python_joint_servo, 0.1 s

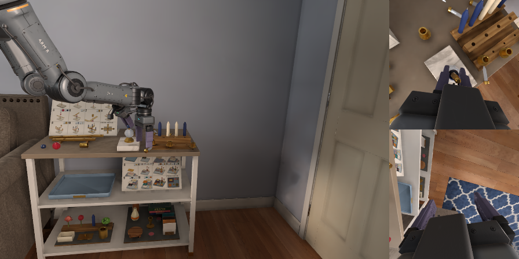R joints 25 -10 -21 60 -3 -86 26, 533 -33 879, 0 0 -100, 0 -100 0, 94. L joints 15 -1 6 70 15 -52 -2, 614 332 874, 50 17 -85, 32 -95 0, 25. Torso joints 590. Base. Camera 51 -1058 1225, 58 78 -24, 81 -59 5
right.servo_j([0.430, -0.173, -0.366, 1.042, -0.044, -1.503, 0.447])
right.gripper.move(0.094)
left.servo_j([0.262, -0.015, 0.106, 1.225, 0.256, -0.915, -0.037])
left.gripper.move(0.025)
torso.move(0.590)
base.move(0.000, 0.000, 0.000)

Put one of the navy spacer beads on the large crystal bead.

right.servo_j([0.431, -0.173, -0.365, 1.041, -0.045, -1.503, 0.447])
left.servo_j([0.266, -0.016, 0.112, 1.195, 0.248, -0.889, -0.032])
left.gripper.move(0.014)
